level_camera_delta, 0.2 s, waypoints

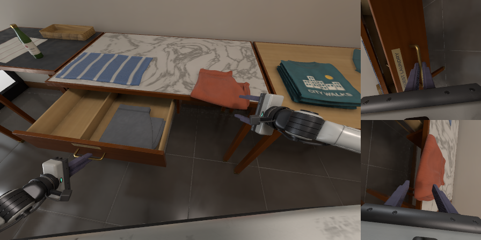R 256 426 405, -18 58 79, 14 -79 60, 71. L -408 585 245, 10 63 77, -10 77 -63, 10. Base. Head -5 52. Camera 635, 0 79 62, 100 0 0

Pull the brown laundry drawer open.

R499500500499499500500 L498502484497501499490 B500500500 E500500
